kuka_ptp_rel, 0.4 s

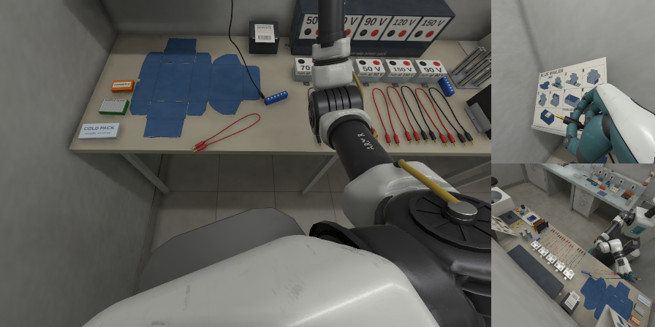R joints 58 23 87 -122 64 -148, 644 -138 456, 41 80 -43, 88 -22 42, 0, tips 19 36 106, 19 56 108, 6 46 62, -10 44 55, -23 42 51. Torso joints 304. Base. Head -20 60. Camera 86 -27 582, 41 -17 -90, -34 -94 2

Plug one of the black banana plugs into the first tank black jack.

PTP_REL {A1 0.23, A2 0.18, A3 0.28, A4 -0.01, A5 0.24, A6 0.11}
